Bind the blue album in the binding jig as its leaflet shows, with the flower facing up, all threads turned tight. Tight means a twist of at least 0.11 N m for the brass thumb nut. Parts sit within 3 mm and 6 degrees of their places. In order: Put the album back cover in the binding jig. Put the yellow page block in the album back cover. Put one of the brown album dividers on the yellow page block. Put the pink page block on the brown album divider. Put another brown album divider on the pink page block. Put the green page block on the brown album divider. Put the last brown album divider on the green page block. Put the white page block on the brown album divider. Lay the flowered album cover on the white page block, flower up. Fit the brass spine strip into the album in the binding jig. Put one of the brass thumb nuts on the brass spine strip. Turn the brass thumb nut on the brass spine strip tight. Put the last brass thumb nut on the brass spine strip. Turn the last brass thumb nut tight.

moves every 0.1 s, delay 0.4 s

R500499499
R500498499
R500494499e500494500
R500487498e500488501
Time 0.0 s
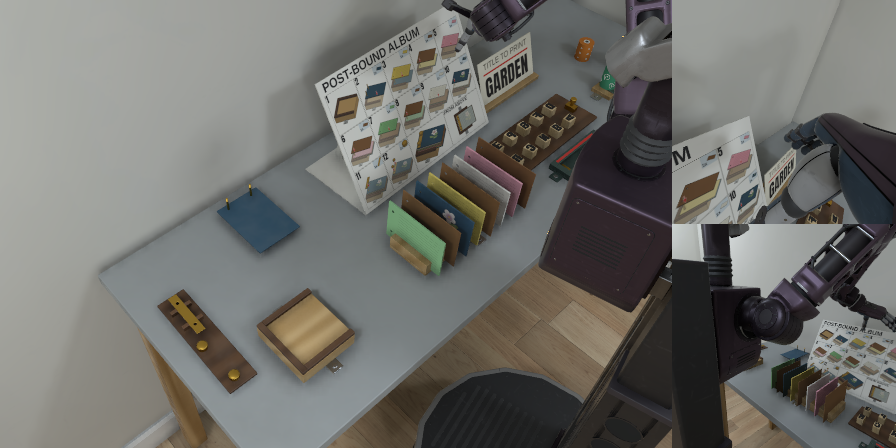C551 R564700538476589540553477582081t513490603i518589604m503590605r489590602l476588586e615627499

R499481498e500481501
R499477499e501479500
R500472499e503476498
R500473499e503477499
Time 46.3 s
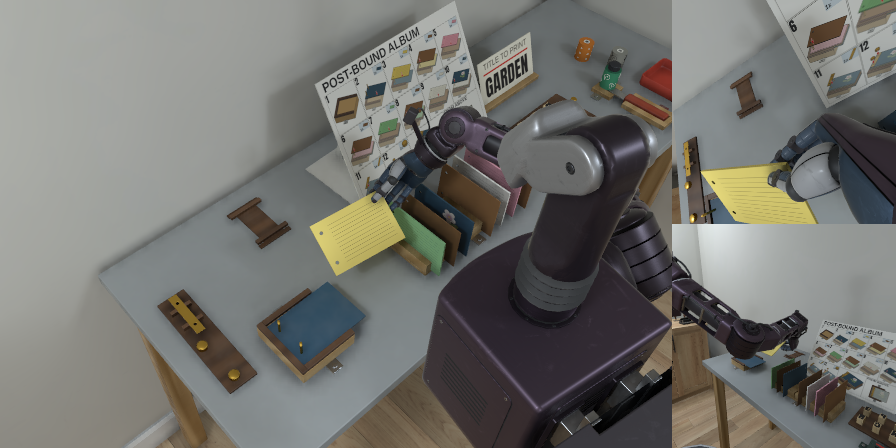C551 R513734453439538431479577561000t514534604i519545606m503544604r490542602l476541592e595699425

R489520484488495494500e469498501
R492520483489496494500e470500498
R493520483490497494500e470501496
R494519483491498494500e472503494
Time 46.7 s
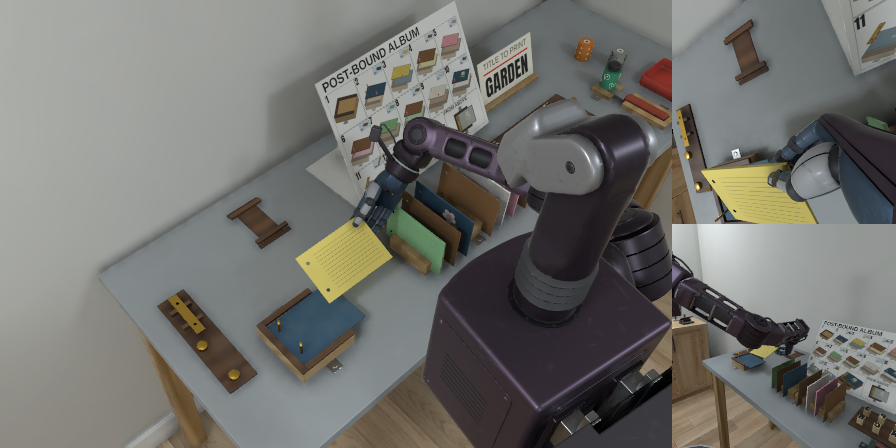C551 R505745446451526417482590539000t513533604i519545606m503544604r490542602l476541592e579697428

R495516486492499495500e474501494
R498509491495499497500t500527486m501494497r500496498
hold
hold
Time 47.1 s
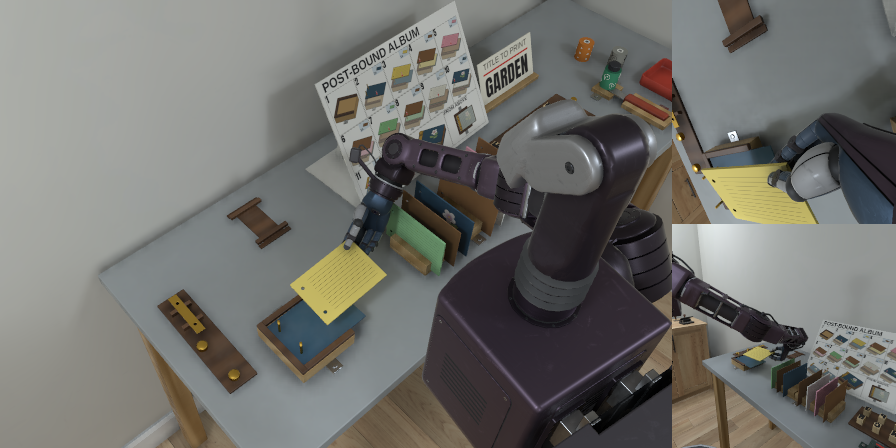C551 R502753439457516411487596524000t513533604i519545606m503544604r490543602l476541592e567698427

hold
R499500499
R498499498500500499500
R492495494499501497500
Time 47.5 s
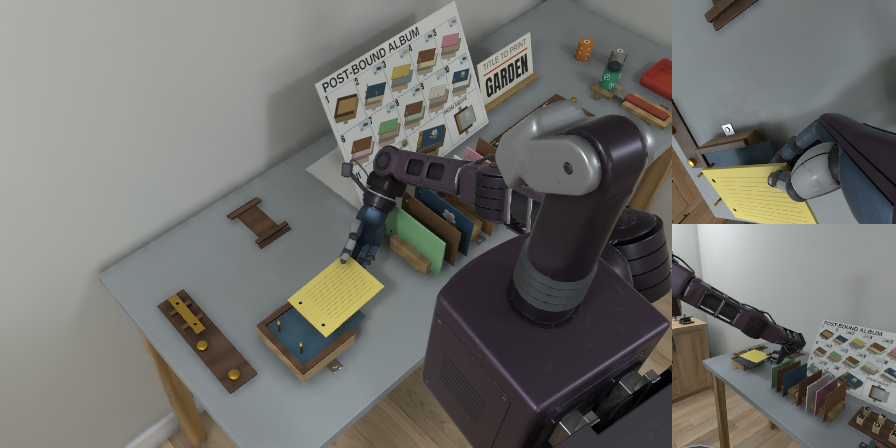C551 R501756436459512410491598518000t513533604i519544606m503544604r490542602l476541592e562698426

R486492489498502495500e498494503
R484493486498502495500e496492504
R485496486498501496500e494494502
R487499487
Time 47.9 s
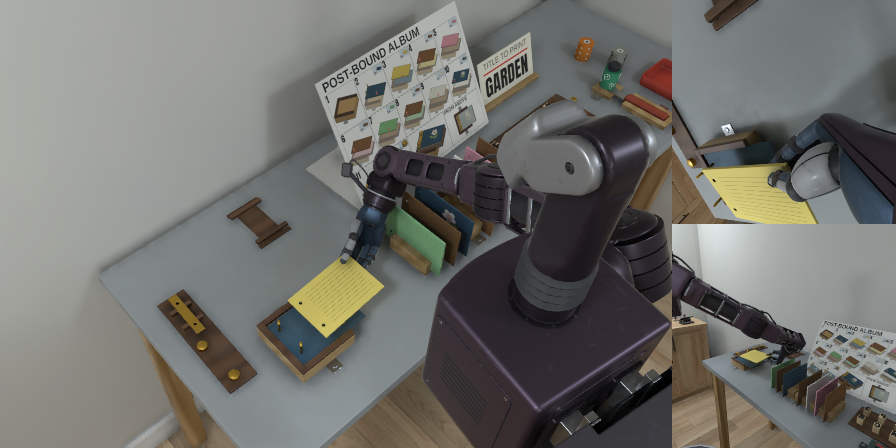C551 R500756436459513410492598518000t513533604i519544606m503544604r489542602l476541592e562697426

R489503488
R494505491
R497506495
R499505497
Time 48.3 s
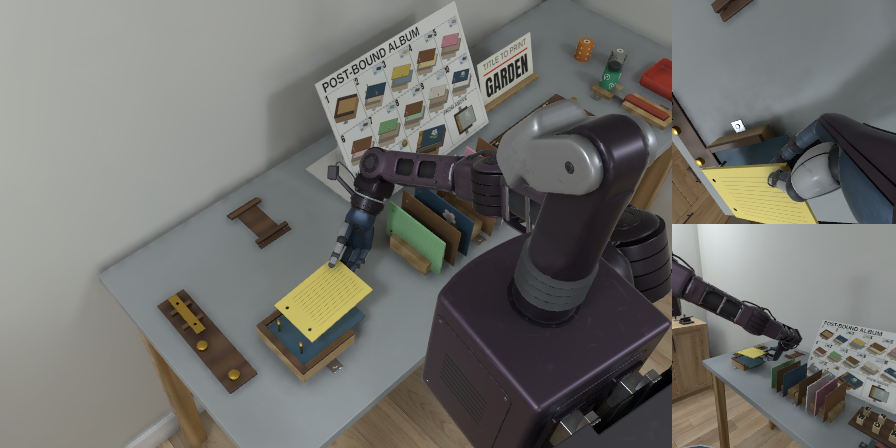C551 R494754431458513410498599515000t513533604i519544606m503544604r489542602l476541592e560695427

R499504497t499527486i497482491m501494496
R499503496
R499502496
R499502498501500499500
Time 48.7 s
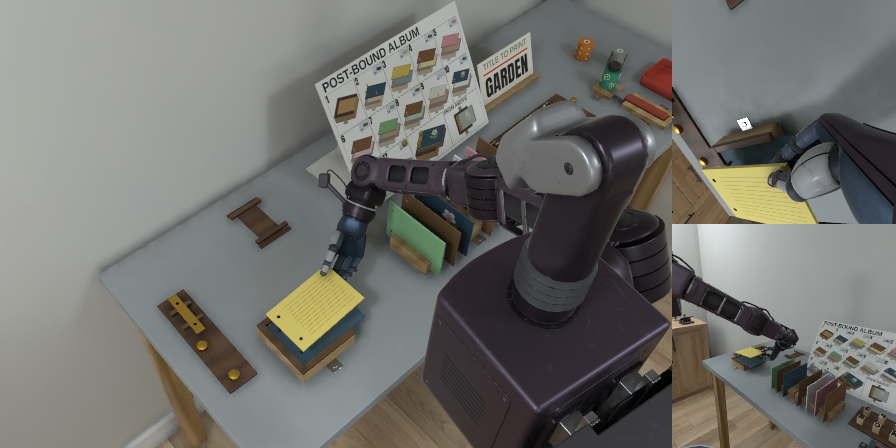C551 R492756429458512410498599514000t513533604i519544606m503544604r489542602l476541592e558697425

R500504499502500498500
R500507499503500497500
R500508499503500496500
R499506499
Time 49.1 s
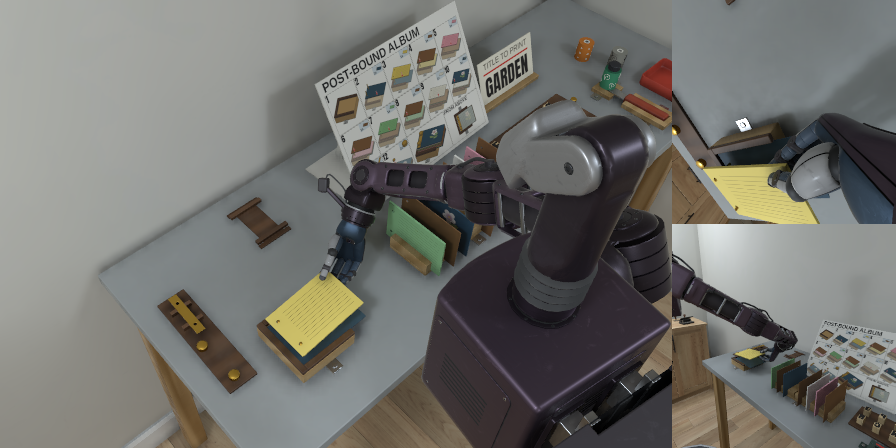C551 R491757428458513410498599515000t513533604i519544606m505544604r489542602l476541592e558697425

R499502499501500499500
R500500499501500500500
hold
hold
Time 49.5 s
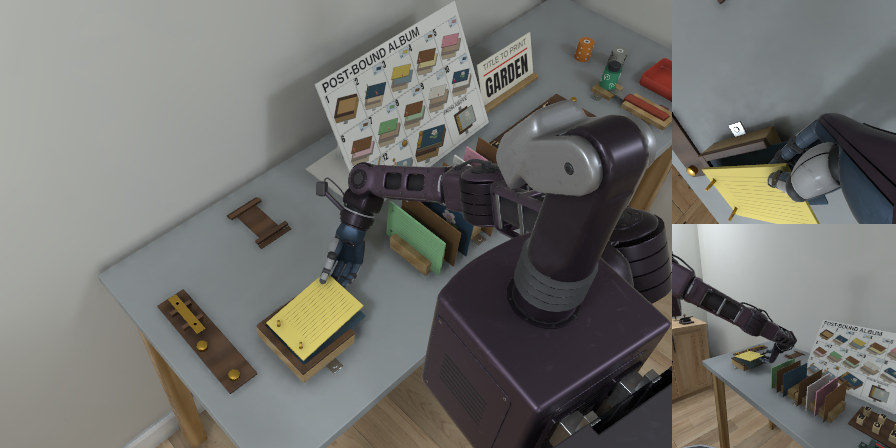C551 R491760428458517411503598518000t513533604i519544606m505544604r489542602l476541592e556698424

hold
hold
R500499498
hold
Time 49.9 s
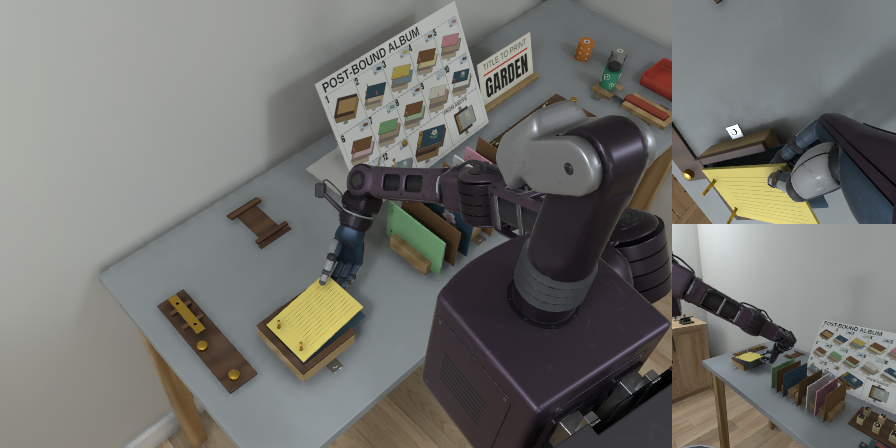C551 R491761428458518411503598519000t513533604i519544606m505544604r489542602l476541592e556698424

hold
hold
R500498498t499514494i498491496m500497498r501498499
R500498499t501500500i500499500m500499500r500499500
R502499501t500498500i500502500m500502500r500502500l500502500
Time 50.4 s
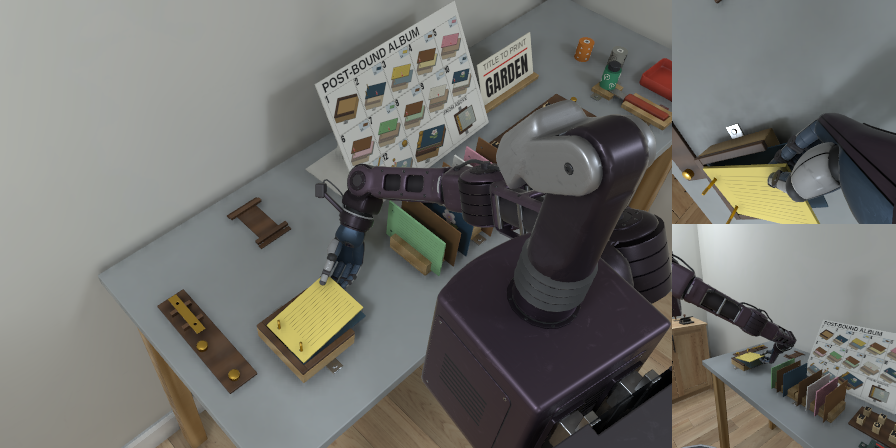C551 R491761428458518411503598519000t513533604i519544606m505544604r489542602l476541592e557698424

R504501503t500496500i501504500m500504500r500505500l500505500
R508503506t499495499i500510500m500508500r500511500l500511500
R512504509502499501500t499495500i499509499m499507501r500508500l500512500
R516503512504498502500t499497500i499505499m499508501r500506500
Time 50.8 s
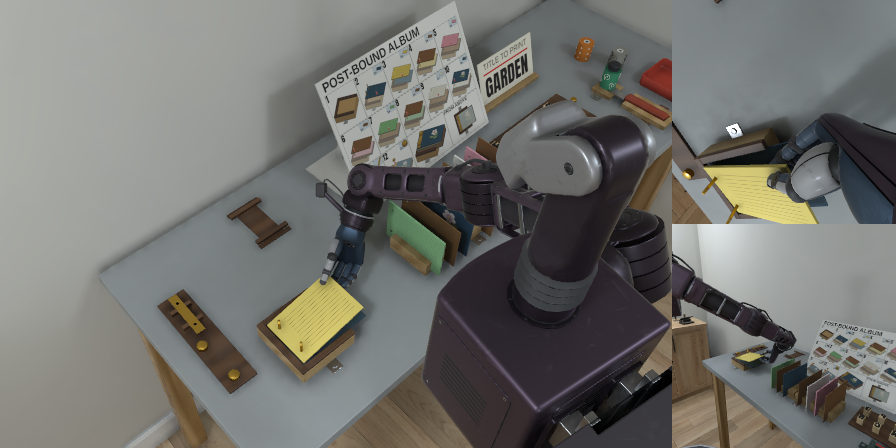C551 R492760428459518411503598519001t514531605i519545606m505544604r489543602l476541592e557697425

R518500514506498504500i499500500m499506502
R513494511509501507500m499501500
R506489506512504509500e543492513
R502485502513506511500m500498500
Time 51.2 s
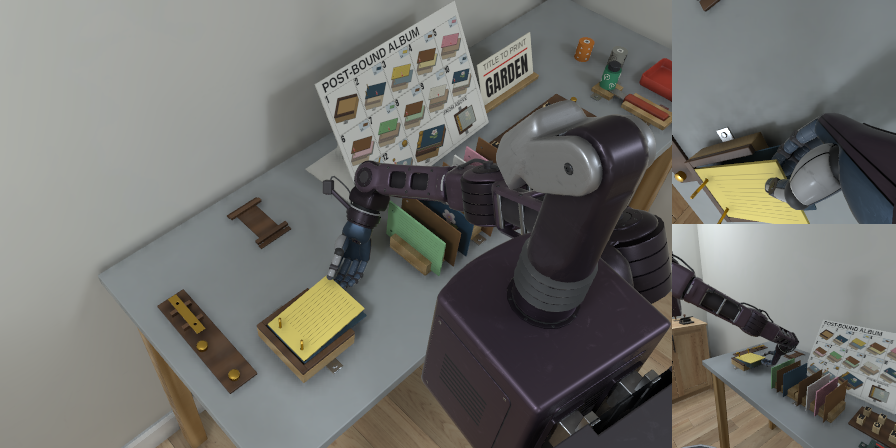C551 R497762432459520411501598521015t513526604i518554605m504552605r490552602l476553592e559698425

R500482501514506512500
R500482501514507512500
R502482500514507511500
R504483499514507511500
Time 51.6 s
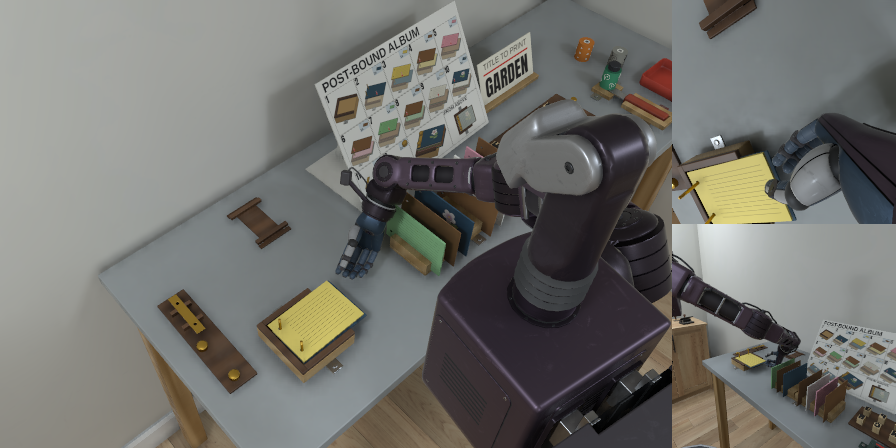C551 R500758436451529418489591539015t512526604i518553606m503553605r490553602l476554592e574695429

R505483498514507512500
R506484497514508512500
R509484497514508511500
R511485496514508511500
